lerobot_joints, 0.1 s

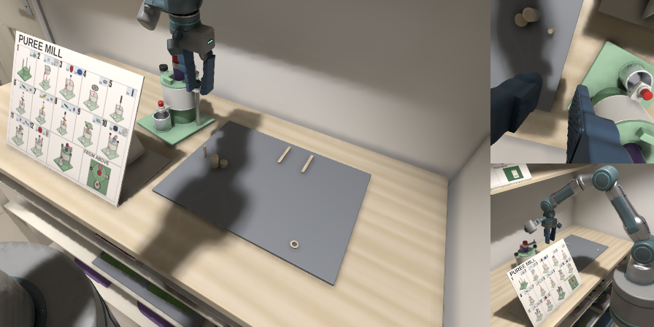R joints -13 31 95 -1 49 9, 608 128 193, 8 1 -100, -7 100 0, 30. Torso joints 234. Base. Camera 113 -322 546, 64 36 -68, 54 -84 6
{"j1.pos": -12.7, "j2.pos": 30.6, "j3.pos": 95.1, "j4.pos": -0.8, "j5.pos": 49.4, "j6.pos": 9.2, "grip.pos": 33, "t1.pos": 234.2, "forward.pos": 0.0, "left.pos": 0.0, "turn_left.pos": 0.0}

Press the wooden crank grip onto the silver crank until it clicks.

{"j1.pos": -9.3, "j2.pos": 28.4, "j3.pos": 103.5, "j4.pos": -1.8, "j5.pos": 42.1, "j6.pos": 8.6, "grip.pos": 33, "t1.pos": 234.2, "forward.pos": -0.1, "left.pos": 0.0, "turn_left.pos": 0.0}
